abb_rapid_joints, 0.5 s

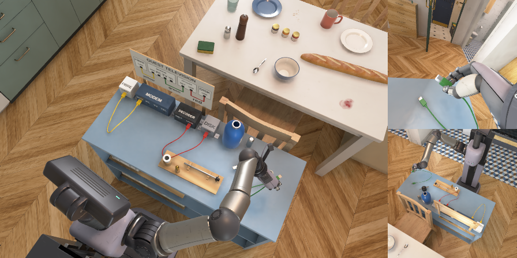R joints 150 42 6 93 89 76 -23, 492 -465 194, 39 -25 -89, -54 -84 -1, 11, tips 12 28 105, 19 51 105, 5 52 105, -8 37 47. Torso joints 725. Base. Camera 54 -313 1352, 38 18 -91, 46 -89 1
MoveAbsJ [150.2,42.3,5.8,92.9,88.6,76.0,-23.1], vmax, fine, tool0;
g_MoveTo 10.7;
Set_thumb [12.1,28.0,104.6];
Set_index [19.2,51.1,105.5];
Set_middle [4.6,51.6,104.8];
Set_ring [-8.5,36.6,46.6];
Set_torso [724.9];
Set_base [0.0,0.0,0.0];

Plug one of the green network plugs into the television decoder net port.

MoveAbsJ [166.1,44.4,5.6,91.5,83.2,68.6,-42.2], vmax, fine, tool0;
g_MoveTo 0.0;
Set_thumb [13.1,42.0,99.6];
Set_index [19.2,43.1,102.5];
Set_middle [4.6,45.6,101.8];
Set_ring [-8.4,35.8,46.4];
Set_base [0.0,0.1,0.0];
